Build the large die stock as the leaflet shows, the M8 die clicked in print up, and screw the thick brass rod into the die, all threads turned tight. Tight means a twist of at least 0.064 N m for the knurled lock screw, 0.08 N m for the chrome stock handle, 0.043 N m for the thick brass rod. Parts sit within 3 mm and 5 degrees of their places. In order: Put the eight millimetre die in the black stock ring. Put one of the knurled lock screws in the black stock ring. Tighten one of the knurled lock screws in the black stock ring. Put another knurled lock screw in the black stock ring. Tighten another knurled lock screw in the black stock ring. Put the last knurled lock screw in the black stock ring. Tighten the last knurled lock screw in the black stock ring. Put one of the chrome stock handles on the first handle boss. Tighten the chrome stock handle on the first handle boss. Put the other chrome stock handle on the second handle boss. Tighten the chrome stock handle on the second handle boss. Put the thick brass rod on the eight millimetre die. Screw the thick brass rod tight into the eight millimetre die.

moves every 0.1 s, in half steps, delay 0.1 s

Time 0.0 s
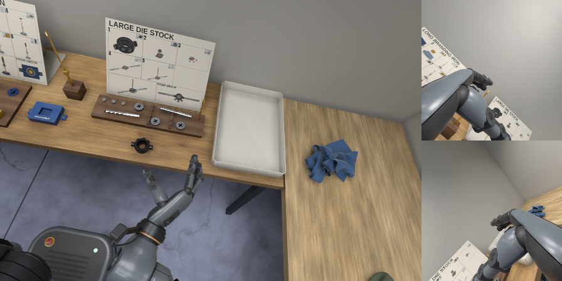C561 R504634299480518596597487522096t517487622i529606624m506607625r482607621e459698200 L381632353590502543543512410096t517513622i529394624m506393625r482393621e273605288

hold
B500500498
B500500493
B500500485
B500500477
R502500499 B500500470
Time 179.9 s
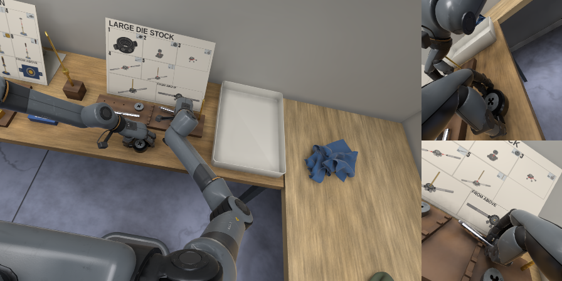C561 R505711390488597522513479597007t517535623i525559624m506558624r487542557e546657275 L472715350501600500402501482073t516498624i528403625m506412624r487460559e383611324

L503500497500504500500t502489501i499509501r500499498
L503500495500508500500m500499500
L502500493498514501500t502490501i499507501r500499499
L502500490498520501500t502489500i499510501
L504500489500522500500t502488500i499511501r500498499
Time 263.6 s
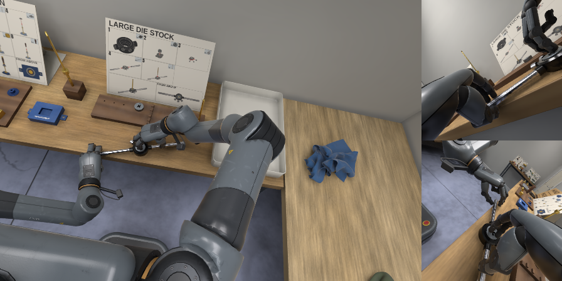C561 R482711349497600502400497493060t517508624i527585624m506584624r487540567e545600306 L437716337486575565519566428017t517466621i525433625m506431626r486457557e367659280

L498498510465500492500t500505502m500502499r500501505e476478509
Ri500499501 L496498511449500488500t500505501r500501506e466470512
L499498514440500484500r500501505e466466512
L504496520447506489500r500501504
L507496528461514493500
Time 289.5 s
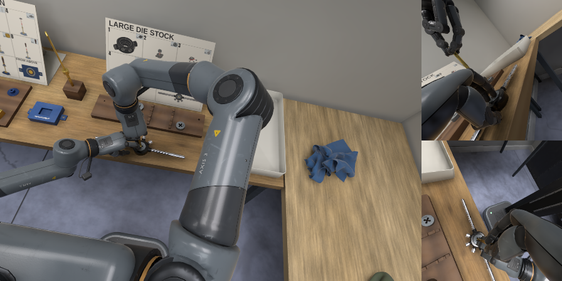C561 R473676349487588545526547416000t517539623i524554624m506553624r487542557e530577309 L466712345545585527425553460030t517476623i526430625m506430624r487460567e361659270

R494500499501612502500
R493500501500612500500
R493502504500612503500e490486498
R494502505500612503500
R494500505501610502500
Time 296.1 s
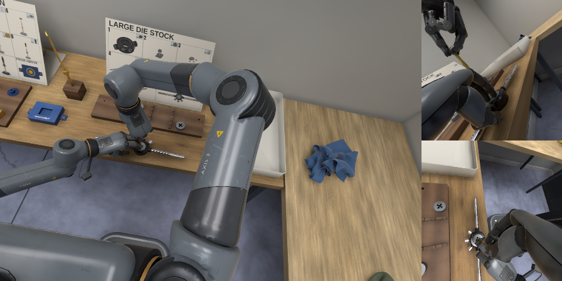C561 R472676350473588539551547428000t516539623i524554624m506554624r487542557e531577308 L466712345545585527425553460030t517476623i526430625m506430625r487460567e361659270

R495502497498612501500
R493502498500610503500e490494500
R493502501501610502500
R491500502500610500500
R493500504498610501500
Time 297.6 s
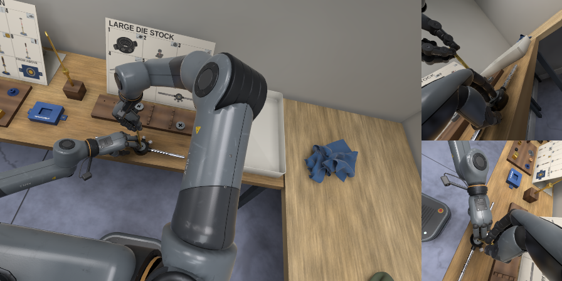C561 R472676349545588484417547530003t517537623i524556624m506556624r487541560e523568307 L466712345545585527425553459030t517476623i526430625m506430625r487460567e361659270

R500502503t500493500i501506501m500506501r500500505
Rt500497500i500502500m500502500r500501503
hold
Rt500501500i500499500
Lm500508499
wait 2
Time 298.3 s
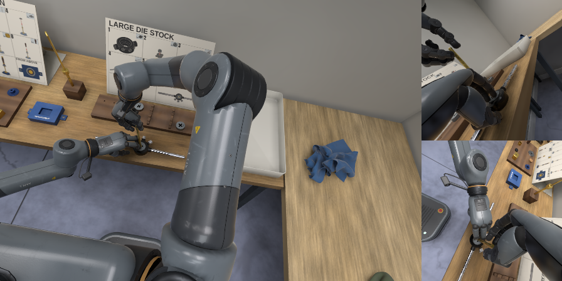C561 R471676349545588485417547529015t517531623i525563625m506563624r487540567e523568307 L466712345545585527425553459030t517476623i526430625m506430625r487460567e361659270

R501502502500476500500
R502502499500450500500
R502502499500422500500
R503502497500400500500
R505502496500390500500e512520505
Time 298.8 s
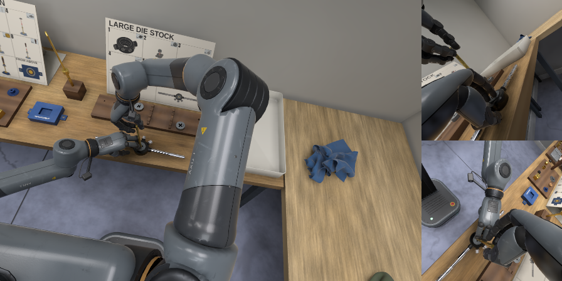C561 R472676349547588506413547489015t517531623i525562625m506563624r487540567e525571308 L466712345545585527425553459030t517476623i526430625m506430625r487460567e361659270

R506502498500390500500
R506502498499390498500
R508500501499390498500
R510500502499390498500
R510502502500388500500
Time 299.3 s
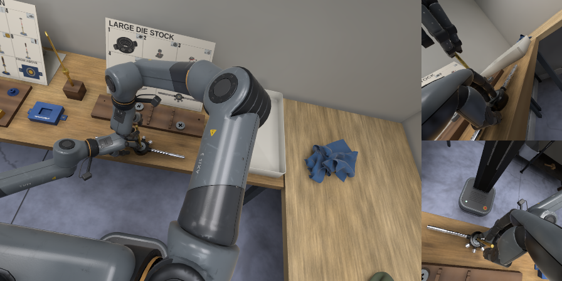C561 R472676349518588544467548418015t517531623i525562625m506563624r487540567e529576309 L466712345545585527425553459030t517476623i526430625m506430624r487460567e361659270

R508504504500388500500
R506502508499390498500e503496497
R508502509499390498500
R506502511500390500500
R503502510500388500500
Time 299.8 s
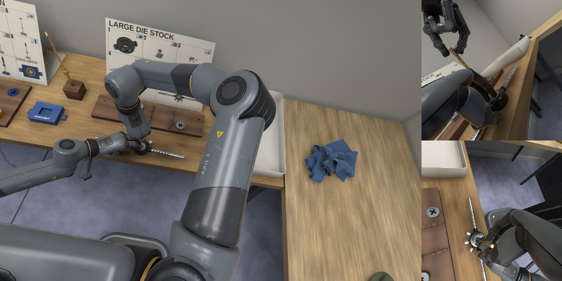C561 R473676349470588537556547432015t517531623i525562625m506563624r487540567e531577308 L466712345545585527425553459030t517476623i526430625m506430625r487460567e361659270

R503502510499388498500
R502502512499390498500e512498495
R499502511500390500500e509494495
R498502510500390500500e512500495
R496500511500390500500
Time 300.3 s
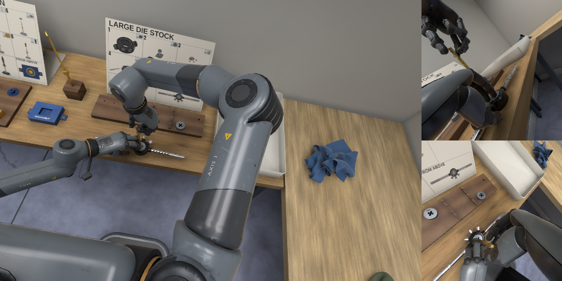C561 R472676350454589492587546516015t517531623i525562625m506563624r487540567e535578307 L466712345545585527425553459030t517476623i526430625m506430624r487460567e361659270

R495502509500390500500
R494502508500388500500
R494502505500388500500
R493500504500390500500e510514500
R493502501500390500500e508518501
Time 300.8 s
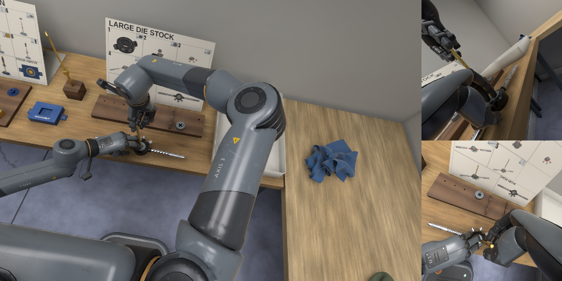C561 R472676350486589456528547584015t517531623i525562625m506563624r487540567e539582307 L466712345545585527425553459030t517476623i526430625m506430624r487460567e361659270

R493502501500392500500t500502500i500497500m500498500 Lm500507500
R496502501500412500500t500504500i500495500m500495500
R497502500498438501500t500504500i500495500
R500502503498466501500t500504500i499494500m500495500
R501502504500494500500t500504500i499494500m500495500
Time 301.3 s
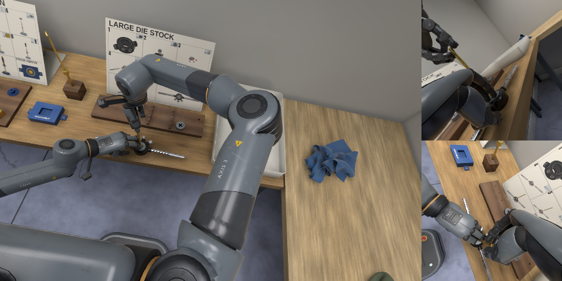C561 R471676349522588459460547579007t517534623i524558625m506558624r487540567e540587308 L466712345545585527425553459030t517476623i526430625m506430625r487460567e361659270

R503502503500524500500t500504500i499494500m500495500
R504502505500550500500t500499500m500495500e496480498
R508504506500578500500t501503499i500497499m500499499r500500499
R508504504498600501500t501507498i500496498m500498498r500500497
R510502502498610501500t501512496i500495497m500497497
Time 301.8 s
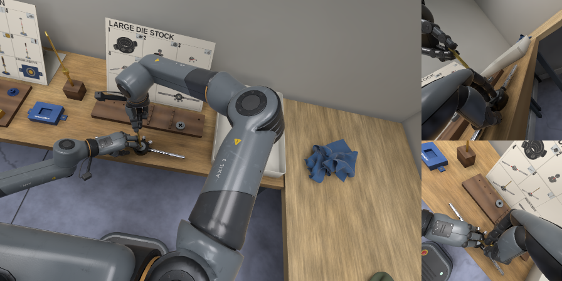C561 R471677350502589454497546589002t517535624i524553625m506554625r487540566e540584307 L466712345545585527425553459030t517476623i526430625m506430625r487460567e361659270

R510502502500610500500r500500497 Lm500508499
R510502500500610500500t501510497i500495498m500495498r500500497e484476500
R510500500500612500500r500500497
R507500499499612498500r500500497
R507502496499612498500r500500497
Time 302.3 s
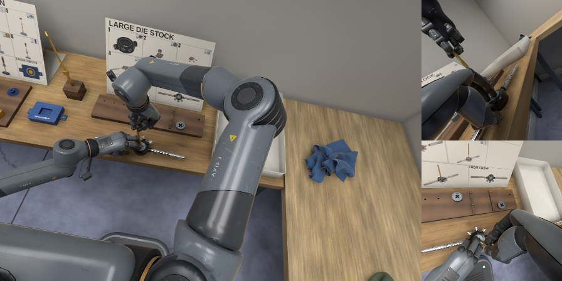C561 R472677350460589477576546546000t517538623i524552624m506554624r487540562e537579307 L466712345545585527425553459030t517476623i526430625m506430624r487460567e361659270

R505502496500612500500
R503502495498610501500r500501497e487494503
R502502493498610501500
R501502494500612500500
R499500496500612500500r500501499
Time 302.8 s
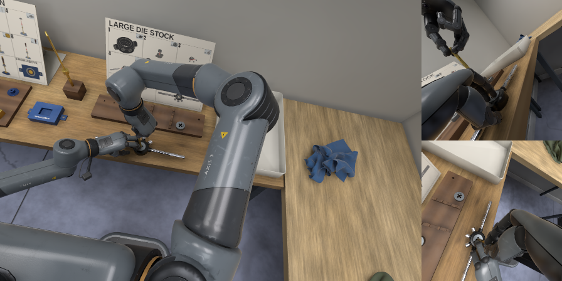C561 R472677350460588524576547456000t517538623i524552624m506553624r487541557e533577308 L466712345545585527425553460030t517476623i526430625m506430624r487460567e361659270

R496502495500610500500
R495502497500610503500e487498503
R494500499500610503500
R494500499500612500500
R493502501500612500500
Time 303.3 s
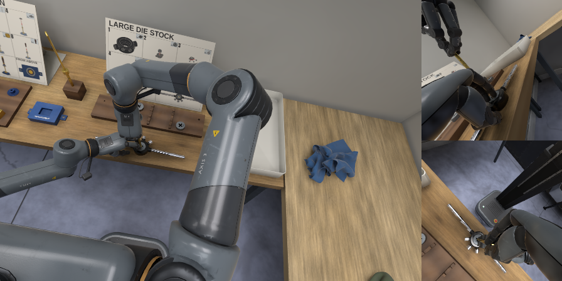C561 R473677349502588547498547412000t517538623i524552624m506553624r487542557e530577309 L466712345545585527425553459030t517476623i526430625m506430624r487460567e361659270

R493502504501610502500
R494500505501610502500
R495502507501610502500
R495502509500610500500 Lm500507500
R496502508500612500500e482472494
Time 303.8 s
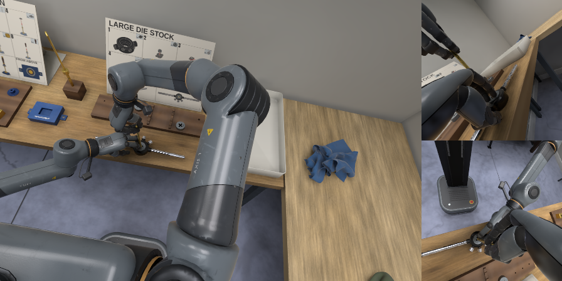C561 R472677349543588522422548460000t517538623i524551624m506553624r487542557e528575309 L466712345545585527425553459030t517476623i526430625m506430624r487460567e361659270

R498502510501608502500e481468492
R499502508501586502500e484472493
R501502507501562502500r500501500
R502502506500534500500t501506498i500499499m500500499r500500502
Rt500499499i501506500m500505500r500499505 Lm500508500
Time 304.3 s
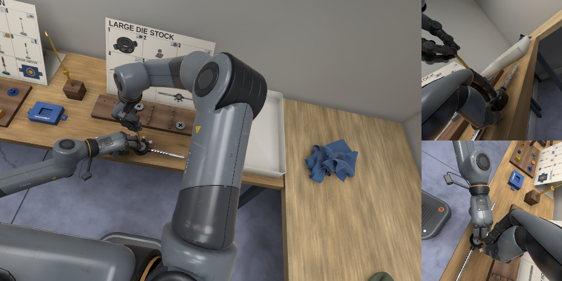C561 R472677349545588486417547529000t517538623i524552624m506554624r486543557e523568307 L466712345545585527425553459030t517476623i526430625m506430624r487460567e361659270

Rt500494500i501510500m500508500r500498509
Rt500493501i501510501m500508501r500498507
Rt500493501i501509501m500507501r500499505
Rt500497501i500503501m500502501
Rt500499500
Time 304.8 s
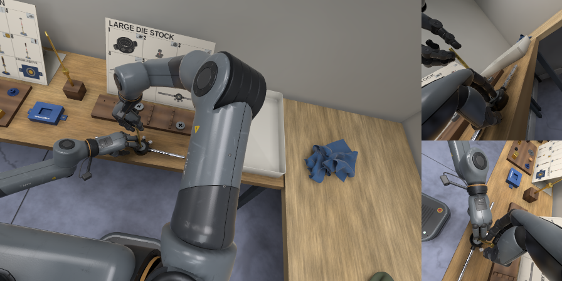C561 R472677349545588485417547530016t517531624i525563625m506563624r487540566e523568307 L466712345545585527425553459030t517476623i526430625m506430625r487460567e361659270

Ri500499500m500499500
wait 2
R500502503498478501500
R500502500498452501500
R503502497500424500500
R505500496500404500500
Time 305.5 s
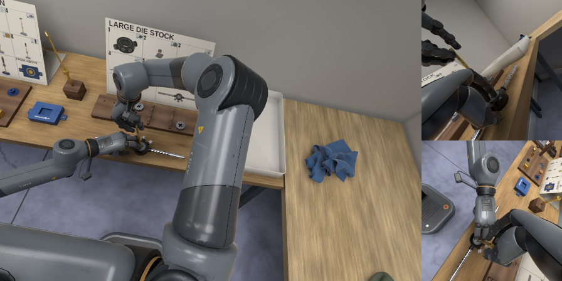C561 R472677349547588496412547508015t517531624i525563625m506563625r487540566e524570308 L466712345545585527425553459030t517476623i526430625m506430625r487460567e361659270

R503500497500396500500 Lm500507499
R504502499500394500500
R507502499499396498500
R507502499499396498500
R508502501500394500500
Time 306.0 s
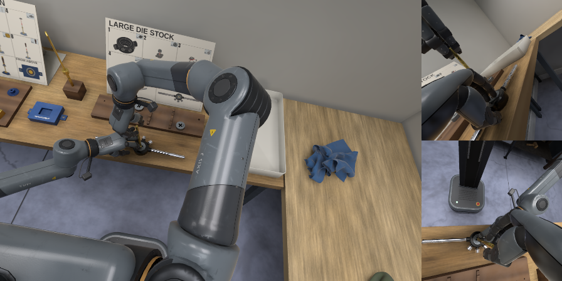C561 R472677349529588538446548431016t517531624i525563625m506563625r487540566e529576309 L466712345545585527425553459030t517476623i526430625m506430624r487460567e361659270

R510502502500394500500
R508502504499394498500e502500499
R507502505499394498500
R506502508500394500500
R506502511500396500500
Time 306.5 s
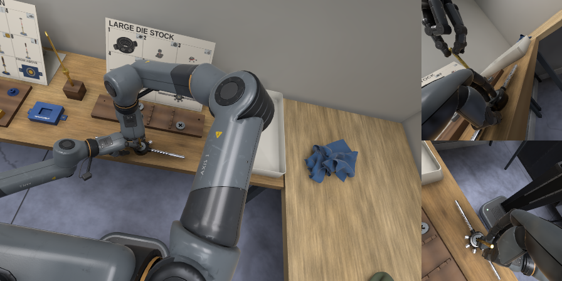C561 R473677349483588544531547418016t517531624i525563625m506563625r487540566e531578309 L466712345545585527425553459030t517476623i526430625m506429624r487460567e361659270

R505502509500396500500 Lm500508499
R503502510500394500500e507494496
R502500512500394500500
R500500510500394500500
R499502508500394500500
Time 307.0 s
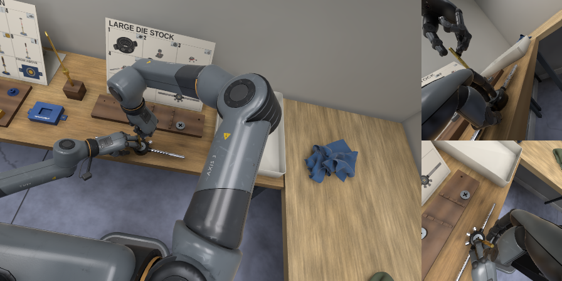C561 R472676350453588509586547483016t517531624i525563625m506563625r487540566e534578308 L466712345545585527425553459030t517476623i526430625m506430624r487460567e361659270

R499502511502396499500 Lm500508500
R496502511500396500500
R494502508500394500500e509506498
R494502508500394500500e509506498
R494502505500394500500e510512500
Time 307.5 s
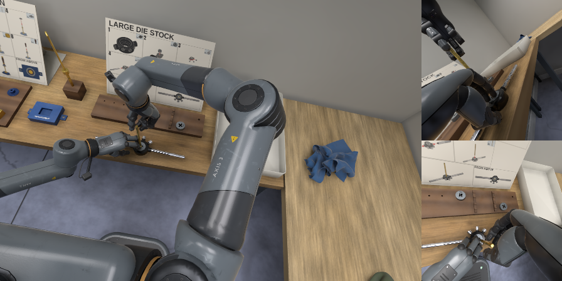C561 R472677350468588466560547565016t517531624i525563625m506563625r487540566e538580307 L466712345545585527425553459030t517476623i526430625m506430625r487460567e361659270

R494502505500394500500e508518501
R494502502501398502500t500503500i500496500m500497500e508520501
R496502501501416502500t500505500i499494500m500495500
R497500503500440500500t500505500m500495500
R500502503500468500500t500505500i499494500m500495500
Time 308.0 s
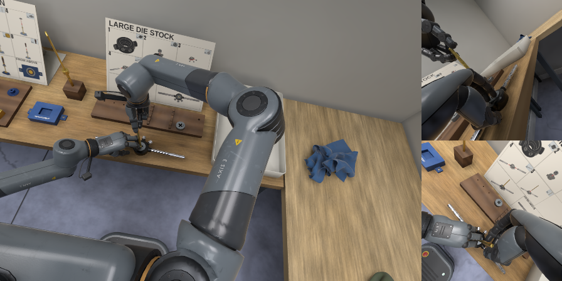C561 R471676350507589454487546588009t517534624i525559625m506559625r487540566e540584307 L466712345545585527425553459030t517476623i526430625m506430625r487460567e361659270

R500504503498494501500t500505500i499494500m500495500
R503502503498522501500t500501500m500495500 Lm500508499
R505502503500548500500t500502499i500497499m500499499
R507502505500574500500t501506498i500496498m500498498r500500499
R507502502498596501500t501510497i500495498m500497498r500500497
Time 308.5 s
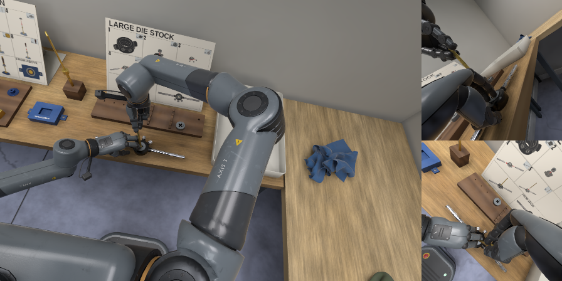C561 R472677350499589454502546589002t516536624i524554625m506555625r487540566e540585307 L466712345545585527425553459030t517476623i526430625m506430624r487460567e361659270

R508502501499604498500e487476500
R508502501499606498500t501509497i500496498m500496498r500500497
R507502499500606500500t501509497r500500497
R507502499500606500500t501510497i500495498m500496498r500500497
R506500498497606500500r500500497e484490503
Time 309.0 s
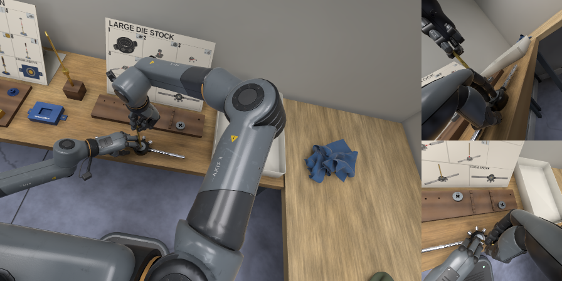C561 R472677350460588476575547547000t517538623i524553624m506555624r487540562e538580307 L466712345545585527425553459030t517476623i526430625m506430624r487460567e361659270

R505500496498606501500r500500497
R503502495500606500500
R503502495499606498500r500501498
R501502494497606500500
R499502496498606501500e487498503
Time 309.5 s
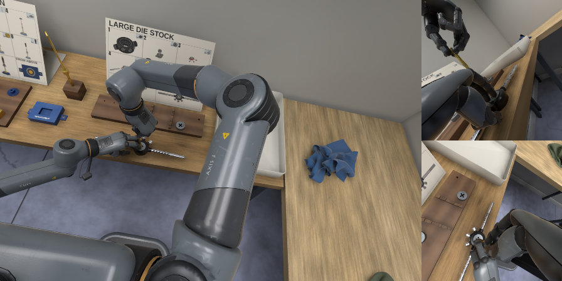C561 R472677350458588521579547461000t516538623i524552624m506555624r487541558e534579308 L466712345545585527425553459030t517476623i526430625m506430624r487460567e361659270

R498502494500606500500r500501499
R496500495500604500500 Lm500508500
R495502497498604501500
R493502498500606503500
R493500501501606502500
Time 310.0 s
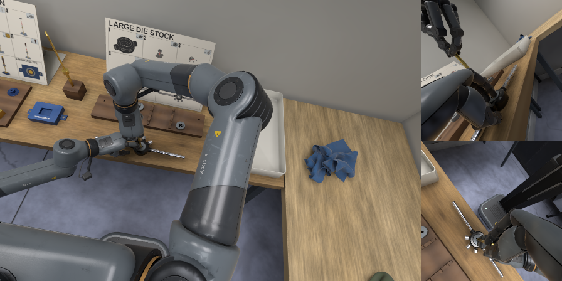C561 R473677349496588547508547412000t516538623i524552624m506554624r487542557e531579309 L466712345545585527425553460030t517476623i526430625m506430624r487460567e361659270

R493500501500606500500e490490500
R493502504498606501500
R491500505498606501500 Lm500507500
R492500506501604502500
R494502508501604502500
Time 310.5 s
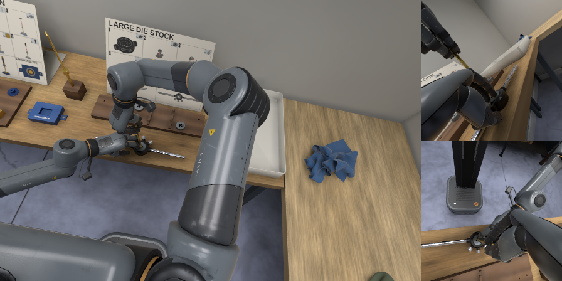C561 R472677349538588528429547447000t516538623i524552624m506554624r487542557e528577309 L466712345545585527425553459030t517476623i526430625m506430625r487460567e361659270

R495500509500606500500e484470493
R498500510500602500500
R498502510501582502500
R499502508501560502500t502509497r500501499
R499500506500532500500t502505498i500501499m500500499r500500501
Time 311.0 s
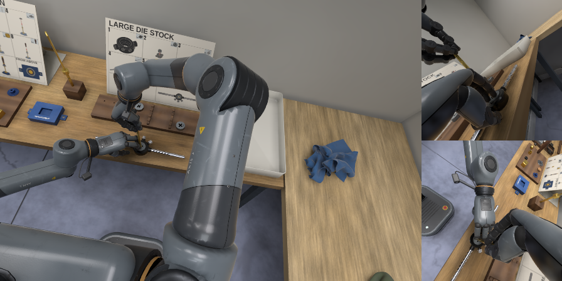C561 R472677349545588488414547522000t516538623i524551624m506554624r487542557e525570308 L466712345545585527425553459030t517476623i526430625m506430625r487460567e361659270

Rt501496500i501509501m500506501r500499505
Rt501490500i501510500m500510501r500498510 Lm500507499
Rt500490500i501514501m500510501
R501502504500500500500t500492500i501509500m500507500
Rt500497500i500505500m500502500
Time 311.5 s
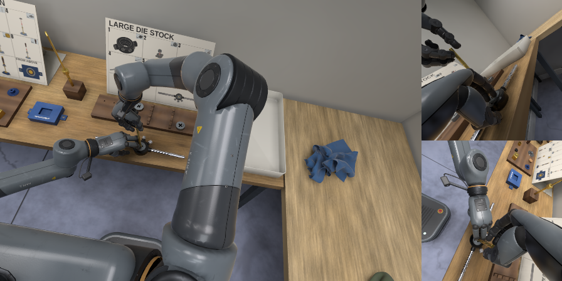C561 R471677349544588484417547529018t517529623i525563624m506564625r487540566e524569307 L466712345545585527425553459030t517476623i526430625m506430625r487460567e361659270

Ri500501500
hold
hold
R501502502503490500500
R500504500507478502500
R502504499516466507500
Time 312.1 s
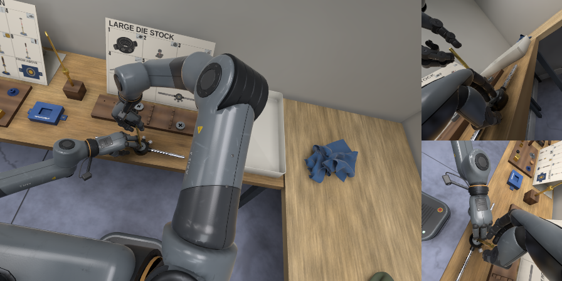C561 R471677349545589488415546526022t517528623i525566624m506565625r487541567e524569307 L466712345545585527425553459030t517476623i526430625m506430624r487460567e361659270

R505504496527460511500
R508506494535458518500
R508506494539458525500
R508506494541460531500
R508506494540462532500
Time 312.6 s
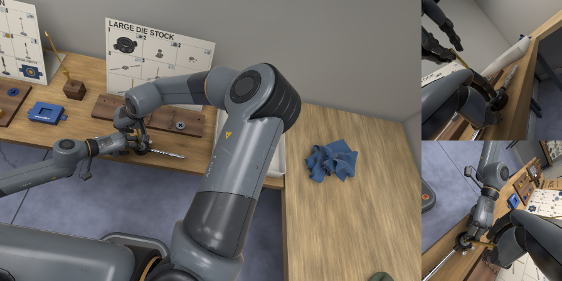C561 R472678348526592531404527502021t517528623i525566624m506565625r487541567e536568303 L466712345545585527425553459030t517476623i526430625m506429624r487460567e361659270

R507508496535466530500
R507508499530470527500
R508508501525474524500 Lm500508500
R510508502519478520500
R508506504514484514500
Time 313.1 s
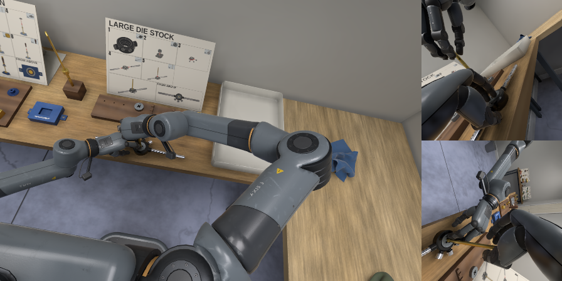C561 R472679348490580559403504478021t517528623i525566624m506565625r487541567e565593292 L466712345545585527425553459030t517476623i526430625m506430624r487460567e361659270

hold
R500504503
hold
Lm500508499
hold
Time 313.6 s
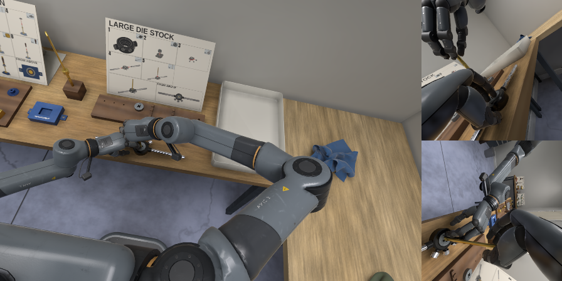C561 R472679348483576562404501473021t517528623i525566624m506565625r487541567e571605285 L466712345545585527425553459030t517476623i526430625m506430625r487460567e361659270

hold
hold
R498502504498502501500
R499502506t500504500i500496500m500495500
hold
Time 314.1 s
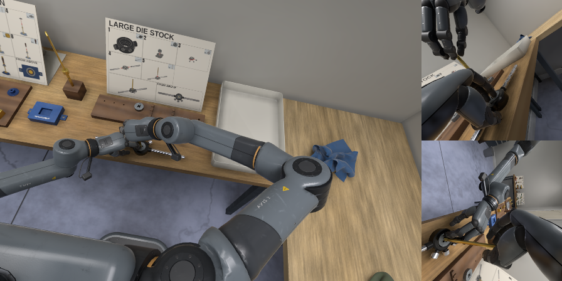C561 R472679348483577562404500474021t517528623i525566624m506565625r487541567e571605285 L466712345545585527425553459030t517476623i526430625m506430625r487460567e361659270

Rt500504500i500496500m500495500
Rt500504500i500496500m500495500
Ri500496500m500495500 Lm500507499
Rt500503500i500496500m500495500
Rt500504500i500495500m500495500
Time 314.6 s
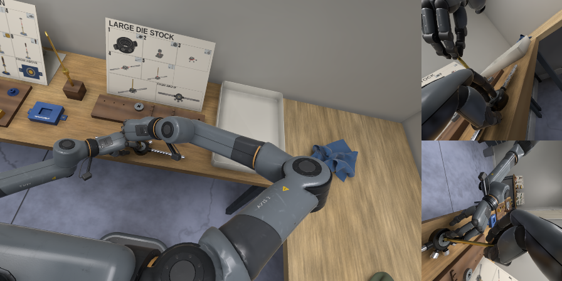C561 R472679348483577562404500474008t517534623i525559625m506557625r487541567e571605285 L466712345545585527425553459030t517476623i526430625m506430624r487460567e361659270

Ri500495500m500495500
Rt500504500i500495500
Rt500506498i500496499m500496498
Rt502521492i499490496m500490494r500500497
Rt504533483i499484492m500484490
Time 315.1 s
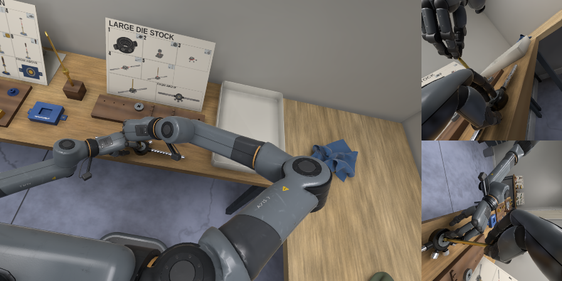C561 R472679348483577562404500474001t517537623i524555625m506553625r487541567e571605285 L466712345545585527425553459030t517476623i526430625m506429624r487460567e361659270

R500502503500508500500t505534481i499482491m500483489r500500497 Lm500508500
R494502502500520500500t505534482i498481491m500482489r500500497
R490500500500528500500r500500497e445380556
R490500500498532501500m500484490r500500497e422372559
R494500502500538500500t506534482r500500497e411392550
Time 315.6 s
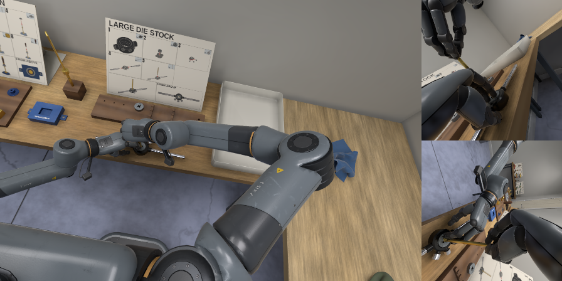C561 R472679348493577564401500489000t516539623i524554624m506551624r487541561e565592292 L466712345545585527425553459030t517476623i526430625m506430624r487460567e361659269

R495500504500546500500e414422540
R496500508502554499500i499483492r500501497e431460533
R495500507502562499500e447494530
R494500508500566497500e457524530
R494500508502568496500t508535481r500501499e459534532
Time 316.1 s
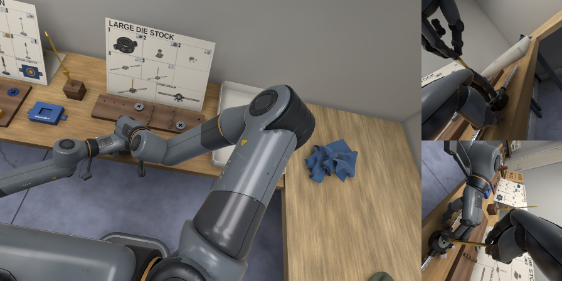C561 R471679348523577559407499538000t515538623i524553624m506551624r487542557e546576302 L466712345545585527425553459030t517476623i526430625m506430625r487460567e361659270

R495500507502566496500e443528531 Lm500507499
R494500508500562497500e440522528
R496500508502558499500e439522524
R496500508502552499500
R498500507500544497500t507535481m500483489
